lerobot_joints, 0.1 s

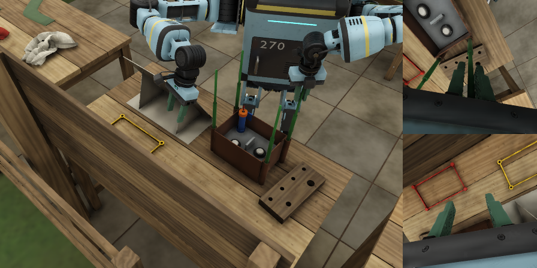R joints 124 56 -105 105 -96 91 -87, 495 -350 394, 21 -23 -95, -71 -70 1, 53. L joints 136 22 -111 121 114 -70 -78, 331 60 379, 1 1 -100, -23 97 1, 18. Torso joints 496. Base. Camera 1245 -132 1195, -64 -11 -76, -17 99 0
{"right_j1.pos": 123.8, "right_j2.pos": 55.6, "right_j3.pos": -104.7, "right_j4.pos": 104.9, "right_j5.pos": -96.0, "right_j6.pos": 91.3, "right_j7.pos": -87.1, "right_grip.pos": 48, "left_j1.pos": 136.0, "left_j2.pos": 21.7, "left_j3.pos": -111.0, "left_j4.pos": 120.8, "left_j5.pos": 113.6, "left_j6.pos": -69.7, "left_j7.pos": -77.8, "left_grip.pos": 16, "t1.pos": 496.2, "forward.pos": 0.0, "left.pos": 0.0, "turn_left.pos": 0.0}

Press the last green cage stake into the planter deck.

{"right_j1.pos": 123.7, "right_j2.pos": 55.6, "right_j3.pos": -104.8, "right_j4.pos": 104.9, "right_j5.pos": -96.0, "right_j6.pos": 91.3, "right_j7.pos": -87.1, "right_grip.pos": 48, "left_j1.pos": 136.0, "left_j2.pos": 21.7, "left_j3.pos": -111.0, "left_j4.pos": 120.8, "left_j5.pos": 113.6, "left_j6.pos": -69.7, "left_j7.pos": -77.8, "left_grip.pos": 22, "t1.pos": 496.2, "forward.pos": 0.0, "left.pos": -0.1, "turn_left.pos": 0.0}
